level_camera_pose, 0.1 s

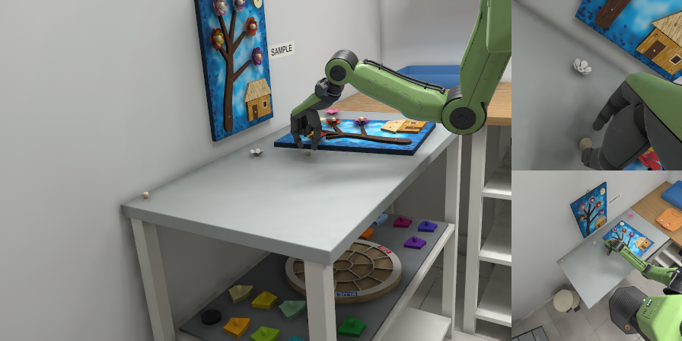R 99 349 1210, 0 100 0, -74 0 68, 15, tips 15 26 124, 15 67 125, 6 44 74, -10 40 66. Base. Camera 379, -3 32 95, 100 10 0
R525587552500600500426500568015t500500500i500500500m500500500r500500500 B500500500

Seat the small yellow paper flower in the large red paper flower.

R528580556501600498433502574020t500495500i500505500
